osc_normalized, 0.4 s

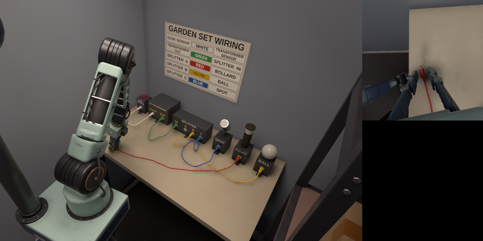R 391 201 24, -1 26 -97, 100 4 0, 32. Base. Camera -257 -420 857, 74 29 -60, 40 -91 6

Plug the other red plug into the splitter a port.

[0.002, 0.001, -0.003, -0.004, 0.002, -0.001, 1.00, 0.000, 0.000, 0.000]
